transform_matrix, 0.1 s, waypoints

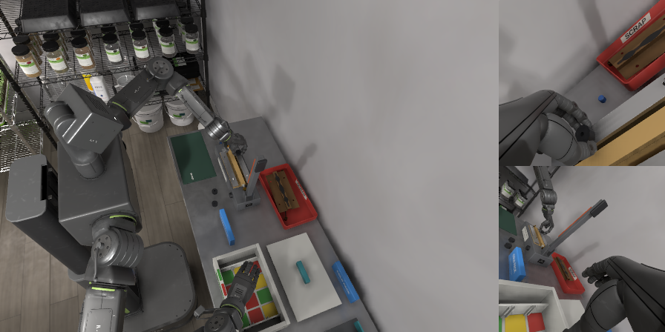R 365 -339 1042, 31 33 -89, 61 65 45, 81, tips 13 -11 103, 18 89 104, 3 89 105, -11 90 102, -24 88 86. L 550 208 933, -1 0 -100, -100 -8 1, 16, tips 13 -25 104, 20 -53 105, 5 -55 105, -9 -36 47, -18 -35 43. Base. Camera 233 -575 1978, 26 54 -80, 93 -35 7
right matrix: -0.733 0.608 0.306 0.365 0.680 0.655 0.329 -0.339 0.000 0.449 -0.893 1.042; gripper: 0.081; thumb: 0.013 -0.011 0.103; index: 0.018 0.089 0.104; middle: 0.003 0.089 0.105; ring: -0.011 0.090 0.102; little: -0.024 0.088 0.086
left matrix: 0.075 -0.997 -0.015 0.550 -0.997 -0.075 0.000 0.208 -0.001 0.015 -1.000 0.933; gripper: 0.016; thumb: 0.013 -0.025 0.104; index: 0.020 -0.053 0.105; middle: 0.005 -0.055 0.105; ring: -0.009 -0.036 0.047; little: -0.018 -0.035 0.043
base: 0.000 0.000 0.000

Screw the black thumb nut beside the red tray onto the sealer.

right matrix: -0.733 0.608 0.306 0.365 0.681 0.654 0.330 -0.340 0.001 0.450 -0.893 1.042; thumb: 0.013 -0.010 0.104; little: -0.023 0.088 0.086
left matrix: -0.525 -0.851 -0.004 0.550 -0.851 0.525 0.005 0.210 -0.002 0.006 -1.000 0.934; gripper: 0.002; thumb: 0.014 -0.046 0.097; index: 0.018 -0.041 0.101; middle: 0.005 -0.042 0.101; ring: -0.009 -0.035 0.047
base: 0.000 0.000 0.001
